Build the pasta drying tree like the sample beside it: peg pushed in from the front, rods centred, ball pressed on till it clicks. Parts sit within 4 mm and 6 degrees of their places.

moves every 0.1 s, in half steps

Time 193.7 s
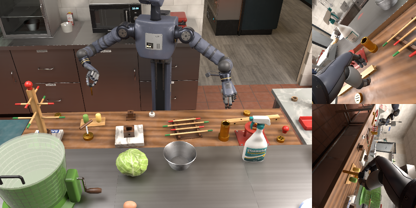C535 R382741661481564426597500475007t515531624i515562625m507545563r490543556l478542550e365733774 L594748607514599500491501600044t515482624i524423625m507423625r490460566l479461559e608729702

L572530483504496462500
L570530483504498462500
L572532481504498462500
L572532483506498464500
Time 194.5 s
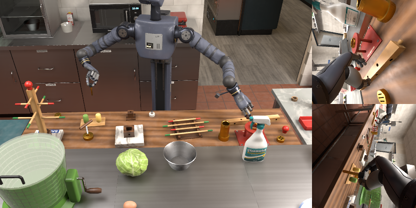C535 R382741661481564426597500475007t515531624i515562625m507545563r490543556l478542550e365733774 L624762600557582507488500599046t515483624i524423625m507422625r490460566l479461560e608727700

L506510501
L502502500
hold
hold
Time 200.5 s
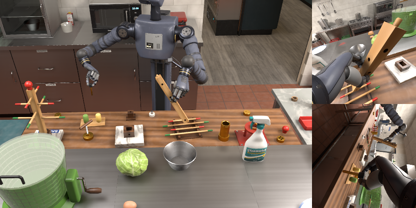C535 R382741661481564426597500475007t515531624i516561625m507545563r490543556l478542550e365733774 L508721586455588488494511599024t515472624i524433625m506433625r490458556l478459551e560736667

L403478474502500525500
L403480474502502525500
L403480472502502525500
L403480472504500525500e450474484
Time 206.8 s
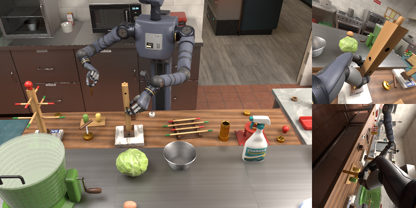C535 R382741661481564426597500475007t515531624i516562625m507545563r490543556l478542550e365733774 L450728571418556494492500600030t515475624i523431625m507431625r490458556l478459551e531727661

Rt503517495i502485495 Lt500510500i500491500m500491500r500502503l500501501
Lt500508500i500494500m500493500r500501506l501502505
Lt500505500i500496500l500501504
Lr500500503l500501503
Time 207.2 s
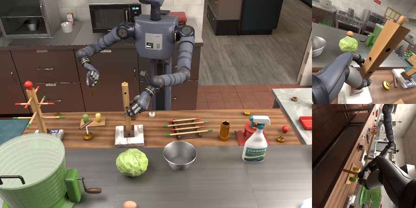C535 R382741661481564426597500475007t516531624i515562625m507545563r490543556l478542550e365733774 L450728571418556494492500600046t515484624i523423625m507423626r491459561l478460555e531727661

Lr500500502l500500502
Lr500500502
R502500500 Ll501500502
Lr500500502
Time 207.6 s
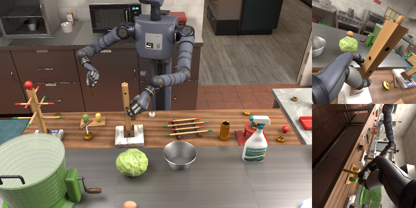C535 R382741661481564426597500475007t517531624i515562625m507545563r490543556l478542550e365733774 L450728571418556494492500600046t515484624i523423625m507422626r491459564l478460557e531727661

L502498500l500500502
R502498498 Lr500500502l500500502
Rt500516495
R504500499499496504500 L502500500
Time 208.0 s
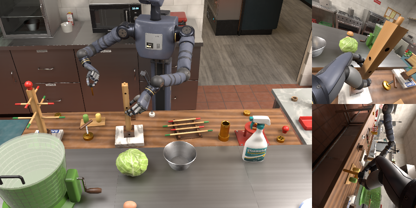C535 R383741661481564426597500475007t516531624i515562625m507545563r490543556l478542550e365733774 L450727571418556494492500600046t515484624i523423625m507422626r491460566l479461559e531727661

R509500495498490510500 L504498501
R518500489499484516500 L508496501
R527500482499478522500 L512494502
R532498479498474524500 L514492500
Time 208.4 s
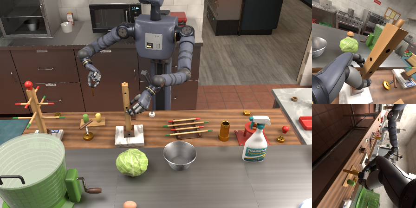C535 R386741658482561423598512487007t516531624i515562625m507545563r490543556l478542550e363731770 L451727571418556494492500600046t515484624i523423625m507422626r491459566l479461559e533728661

R534498477498474524500 L514490500
R534500479498474526500 L512490502
R532500479498472526500 L512490502
R532498479498472526500 L514490502
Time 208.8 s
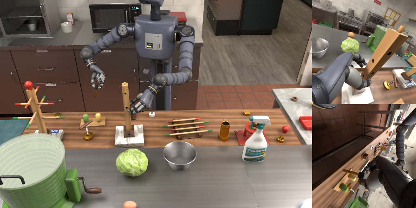C535 R394741653487557419595531507007t516531624i515562625m507545563r490543556l478542550e362730759 L454725571418556494492500600046t515484624i523423625m507422626r491459566l479461559e534728661

R534498479498474526500 L514490502
R534500479498474526500 L514492502
R532500479498472524500 L516492503500500498500
R532500479500472524500 L517494505
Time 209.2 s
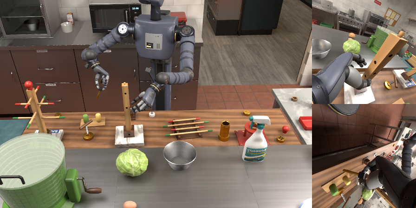C535 R401740648493554416584549525007t516531624i515562625m507545563r490543556l478542550e363730748 L457723572418557494492500600046t515484624i523423625m507422626r491459566l479461559e537728661

R532498477500474526500 L517496507500500498500
R532498477498474526500 L518498511498500498500
R532500479498474526500 L520502515499498496500
R532500479498474526500 L520506517499498494500
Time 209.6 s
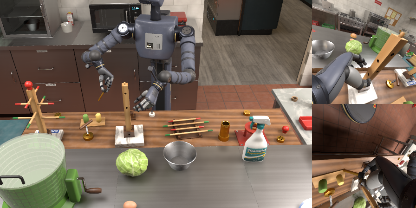C535 R408741643500553415565564540007t516531624i515562625m507545563r490543556l478542550e366730737 L461723574419559493491500600046t515484624i523423625m507422626r491459566l479461559e540730662

R532500479496474524500 L518506517499500494500
R532502477496474524500 L518506517499500494500
R530502476498474526500 L518508517
R530502478498472526500 L518508515499498496500
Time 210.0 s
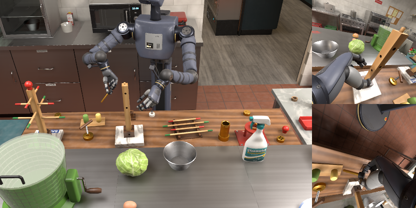C535 R415741637507552415543576549007t516531624i515562625m507545563r490543556l478542550e370728726 L465724578422562492491502600046t515484624i523423625m507422626r491459566l479461559e545733664

R530504478498472526500 L518508515499498494500
R528506478498474526500t500516494i503484494 L518506517499500494500
R528506476496474524500 L518506517499500494500
R528506476496474524500 L518506517499500494500
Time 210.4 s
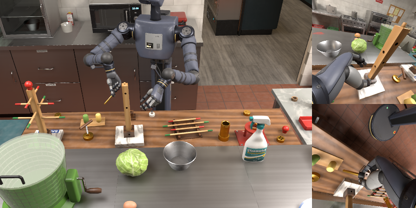C535 R422742632515552416516583554007t515532624i516562625m507545563r490543556l478542550e374726718 L470726581425565490490503599046t515484624i523423625m507422626r491459566l479461559e549735665

R528508478496472526500 L518506517499500494500
R526510478496472526500 L518508517499498496500
R526510476496474524500 L518508517499498496500
R524512475496474524500 L520506517499500494500
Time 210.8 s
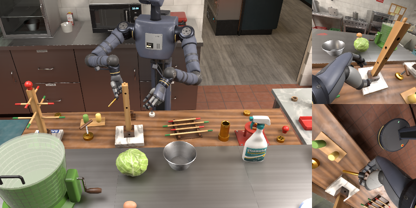C535 R428744628521553418491585553007t515532624i516562625m507545563r490543556l478542550e379723711 L473728584427568489489505599046t515484624i523423625m507422626r491459566l479461559e552738667

R524514475496472524500 L520506517499500494500
R524516477496472524500 L518508517499498494500
R522516477494472525500 L518506517499498494500
R522518475494472523500 L516506517499500496500
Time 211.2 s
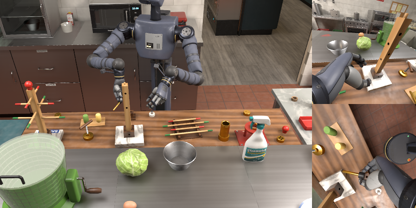C535 R434748622529556422462581544007t515532624i516562625m507545563r490543556l478542550e383721705 L478729588431571487488506599046t515484624i523423625m507422626r491459566l479461559e556739669

R520522475494472523500 L518508517499500496500
R518524477494472523500 L520508515499498494500e523500506
R518524475494472523500 L518506517499498494500
R518526475494472523500 L516506517499500494500
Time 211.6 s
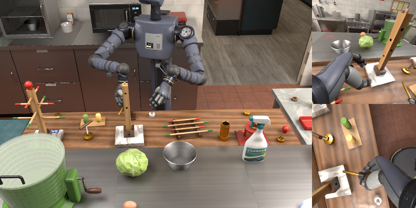C535 R438754616535559427439574530007t515532624i516562625m507545563r490543556l478542550e387720701 L482731592434574485487508599046t515484624i523423625m507422626r491459566l479461559e561740671

R518528477494472523500 L518506517
R518526477494472523500 L518506517499500496500
R516526474496472524500 L518508517499498494500
R519526473496472524500 L518508517499498494500
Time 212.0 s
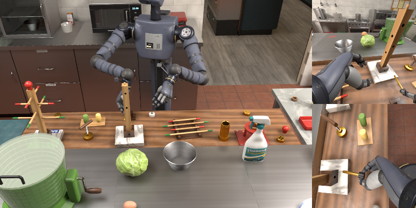C535 R442760610540563433422562512007t515532624i516562625m507545563r490543556l478542550e391720698 L486733596437576484487509599046t515484624i523423625m507422626r491459566l479461559e565741673

R517524470495474521500 L518506517499498494500
R515520468495480517500 L516506515
R511514467496486512500 L512506512501500496500
R506506473 L509504507
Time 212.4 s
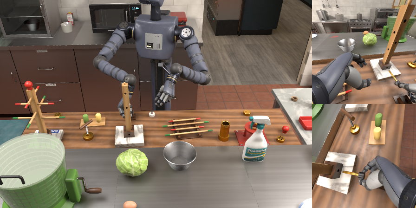C535 R446765603541566438414551497007t515532624i516562625m507545563r490543556l478542550e396719694 L490734599440578483486510599046t515484624i523423625m507422626r491459566l479461559e568742675

R503500484500498502500 L505502505498500498500
R499498494t501515495
hold
hold
hold
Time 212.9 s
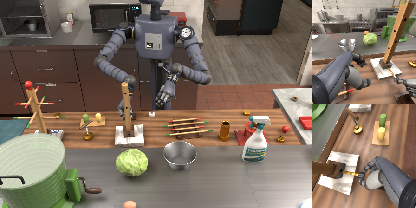C535 R446765601541567438413550496007t515532624i516562625m507545563r490543556l478542550e398718693 L490735599441579483486511598046t515484624i523423625m507422626r491459566l479461559e569742676

hold
R500500500
R502500498498504500500
R503498496498508500500
R503498492498506500500
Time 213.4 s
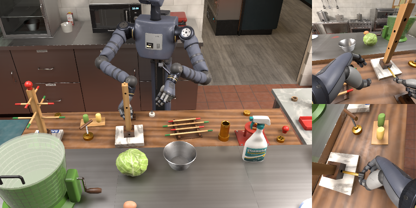C535 R446765600539566436413550499007t515532624i516562625m507545563r490543556l478542550e399719693 L490735599441579483486511598046t515484624i523423625m507422626r491459566l479461559e569742676

R502498490
R500500490t502515496
R500500490
R502498490
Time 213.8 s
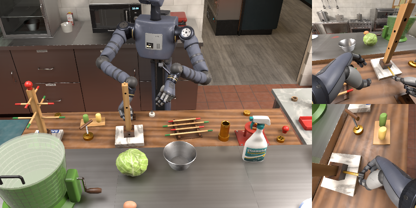C535 R446765598539566436414550499007t515531624i516562625m507545563r490543556l478542550e401718692 L490735599441579483486511598046t515484624i523423625m507422626r491459566l479461559e569742676

R502498490
R500500490500502500500
R500500490
R502498490
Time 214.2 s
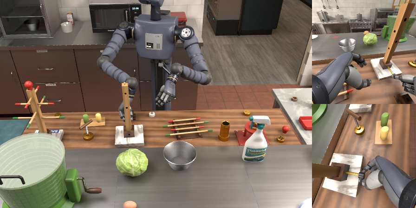C535 R446765595538566435414550500007t515531624i516562625m507545563r490543556l478542550e403718691 L490735599441579483486511598046t515484624i523423625m507422626r491459566l479461559e569742676

R502498490
R502500490
R500500490
R500498490
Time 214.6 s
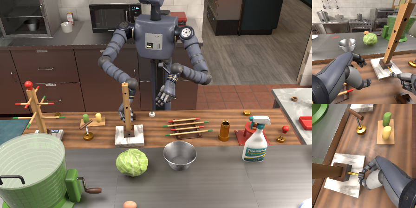C535 R447765593539566435414550500007t515531624i516562625m507545563r490543556l478542550e405717690 L490735599441579483486511598046t515484624i523423625m507422626r491459566l479461559e569742676

R500498490
R502500490
R502500490
R502500490
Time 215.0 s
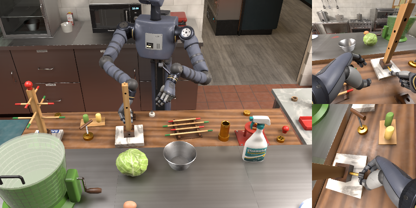C535 R447765591539566435414550500007t515531624i516562625m507545563r490543556l478542550e407717689 L490735599441579483486511598046t515484624i523423625m507422626r491459566l479461559e569742676

R500500490
R502498490
R502498490
R502500490
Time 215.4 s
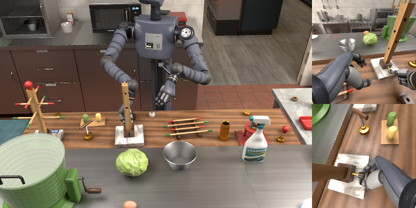C535 R447765588539566435414550500007t515531624i516562625m507545563r490543556l478542550e409716687 L490735599441579483486511598046t515484624i523423625m507422626r491459566l479461559e569742676

R500500490
R500498490t503516495
R501498492
R501500492
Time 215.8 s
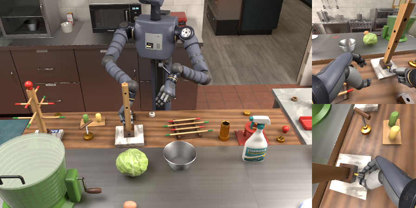C535 R447765586539566435414550500007t516531624i516562625m507545563r490543556l478542550e411716687 L490735599441579483486511598046t515484624i523423625m507422626r491459566l479461559e569742676

R500500490
R500498488
R502498490
R502500490
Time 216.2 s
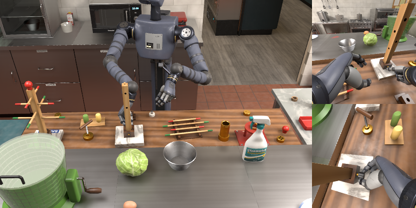C535 R448765584539566435414550500007t516531624i516562625m507545563r490543556l478542550e414715686 L490735599441579483486511598046t515484624i523423625m507422626r491459566l479461559e569742676

R500500490
R500498490
R501500492
R501500496
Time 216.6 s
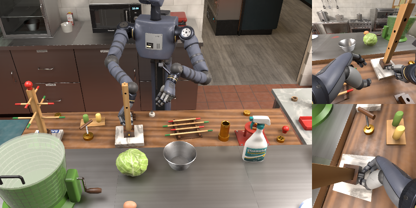C535 R448765582539566435414550500007t515531624i516562625m507545563r490543556l478542550e416714685 L490735599441579483486511598046t515484624i523423625m507422626r491459566l479461559e569742676

hold
hold
Rt502511497i501489497 Lt500495500i500505500m500505500
R500500498t500503499i500497499 Lt500488500i500512500m500512500
Rt500499500i500501500 L502500500t500488500i500512500m500512500
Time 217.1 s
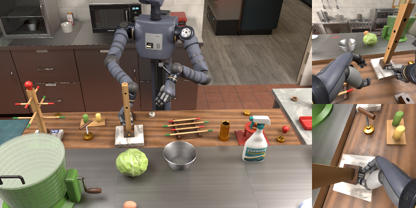C535 R448765582539566435414550500007t515531624i515562625m507545563r490543556l478542550e416714685 L490735599441579483486511598041t515482624i523426626m507425626r491459566l479461559e569742676

Rt501498500i501502500 Lt500499500i500501500m500501500
Rt501497500i501503500 Lt501490498i500505499m499505498r499500499l500500499
Rt500495500i500504500m500500501 Lt500497500i500503500m500503500r499500500l500501500
Rt500494500i499505500m500499505r500499502l500499501 Lm500504500
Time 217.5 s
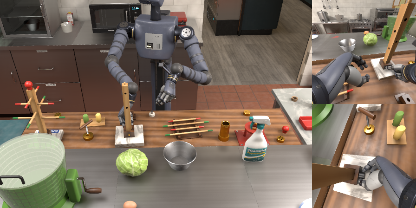C535 R448765582539566435414550500013t515528624i516566625m507545563r490543556l478542550e417714685 L491735599441579483486511598019t516469624i524436625m506435625r490460566l478461559e569742676

Rm500498507r500498506l501498505 Lt500496499i500503499m500502499
Rm500499507r500498504l501497505 Lt501485495i499508497m500508497r500500497l501499498
Rm500500506r500498506l501499506 Lt500501500i500499500m500500501r501500500l501500500
Rm500500502r500499505 Lr500500501
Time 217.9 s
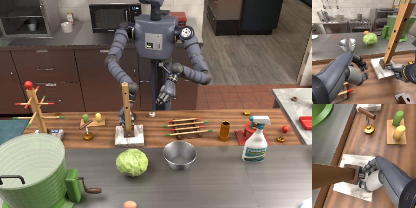C535 R448765582539566435414550500018t515524624i515570625m507543571r490541561l479539556e417714685 L491735599441579483486511598006t516462621i523441624m506440624r490460565l479461558e569742676

Rm500500502l500500503 Lm500496502
Rm500500502r500500502l500500502
Rr500500501
R498498502r500500501 L502500500
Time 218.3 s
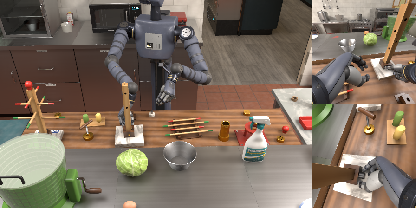C535 R448765582539566435414550500018t515523624i515570625m507543574r490540565l479539559e417714685 L491735599441579483486511598019t515470624i524436625m506437626r490460566l479461559e569742676

hold
R500498502 L502500500
R497494506 L506502501500500498500
R492488513 L516506501499500494500
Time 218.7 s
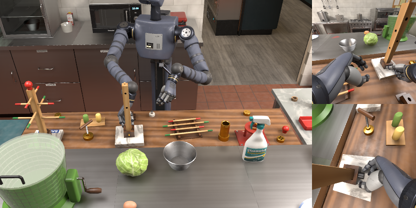C535 R447764583539566435414550500018t515523624i515570625m507543574r490540566l479539559e415714685 L492735599442580483486511598019t515470624i524436625m506437626r490460566l479461559e570742676

R486478526 L530512503498498488500
R480468537 L542516503496496485500
R465456541502500500500 L550516502497496483500
R453446541 L552518502497496481500
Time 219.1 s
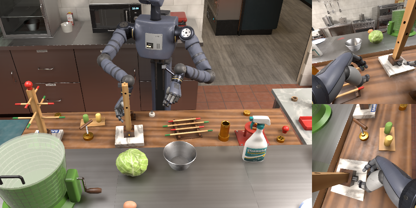C535 R441756591538566436413550500018t515523624i515570625m507543574r490540566l479539559e404713688 L502739599452585479485515598019t515470624i524436625m506437626r490460566l479461559e576741678

R440438535504502503500 L552520502495496481500
R431434529506502503500e444476523 L552520502495498483500
R429432529506502503500 L552520502497498483500
R431432529506502503500 L552520502497496483500
